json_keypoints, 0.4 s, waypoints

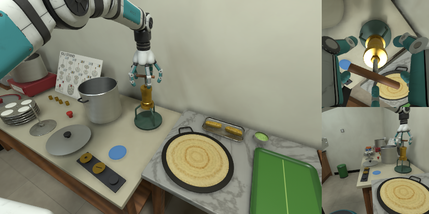R 784 -61 1028, 0 0 -100, -43 -90 0, 111, tips 0 -63 147, 60 -20 147, 38 51 147, -37 52 147, -60 -19 147. Base. Camera 104 -274 1383, 79 16 -59, 20 -98 0
{"arm": {"points": [784.6, -60.7, 1147.6, 812.6, -1.8, 1027.4, 755.7, -120.0, 1027.7], "thumb": [0.0, -63.5, 146.7], "index": [60.3, -19.6, 146.6], "middle": [37.6, 51.5, 146.8], "ring": [-37.2, 51.6, 146.5], "little": [-60.1, -19.5, 146.9]}, "base": [0.0, 0.0, 0.000]}

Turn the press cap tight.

{"arm": {"points": [784.4, -60.8, 1188.0, 812.5, -1.4, 1067.8, 755.2, -120.5, 1068.2], "thumb": [0.0, -64.4, 146.7], "index": [60.9, -19.7, 146.6], "middle": [37.8, 52.1, 146.8], "ring": [-37.3, 52.2, 146.4], "little": [-61.2, -20.1, 146.8]}}
